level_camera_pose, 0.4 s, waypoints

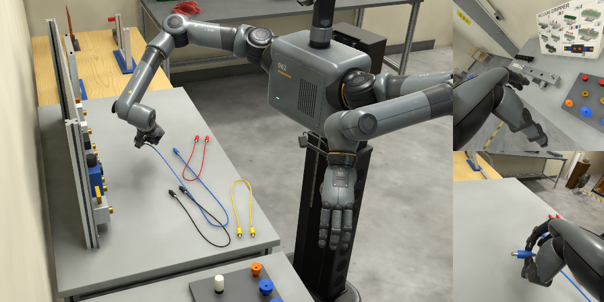R -277 982 1558, -38 91 15, 56 10 82, 2, tips 16 32 107, 25 56 109, 6 45 63, -14 43 57. L 239 772 896, 0 100 0, 13 0 99, 96, tips 17 13 122, 29 -106 123, 6 -107 125, -18 -107 121. Base. Camera 1075, 1 54 84, 100 -2 0
R431746639462591515556510582002t500500500i500500500m500500500r500500500 L560693474500600500513500599096t500500500i500500500m500500500r500500500 B500500500

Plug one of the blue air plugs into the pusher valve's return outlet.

R417752631464593490515516597000t502512495i499489493
